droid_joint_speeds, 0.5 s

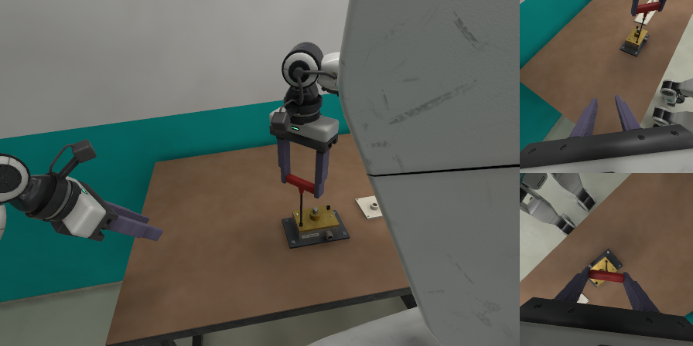R joints 109 11 -93 68 -73 98 -67, 514 -39 187, 0 0 -100, 82 58 -1, 77. L joints 56 61 -25 101 93 -97 157, 496 299 181, 30 -44 -85, -83 -56 0, 42. Torso joints 255. Base. Camera 76 136 586, 78 -15 -61, -24 -97 -8

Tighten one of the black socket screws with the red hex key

[-0.10, 0.00, 0.17, 0.01, -0.16, 0.10, -2.16, 0.48, 0.00, 0.00, 0.00, 0.00, 0.00, 0.00, 0.00, 0.67, 0.000, 0.000, 0.000, 0.000]
